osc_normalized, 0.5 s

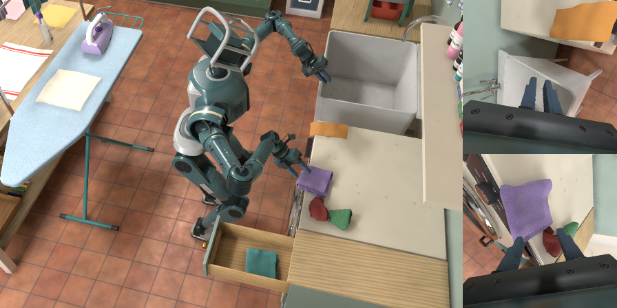R 438 -221 932, 72 -12 -69, 68 -12 73, 60. L 475 252 1030, 70 -3 -72, -72 2 -70, 14. Base. Camera 399 -1351 2458, -14 60 -79, 97 23 0

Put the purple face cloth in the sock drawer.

[-0.030, 0.169, -0.199, -0.014, -0.063, -0.047, -0.09, 0.000, 0.000, 0.000, 0.000, 0.000, 0.000, 0.75, 0.000, 0.000, 0.000]
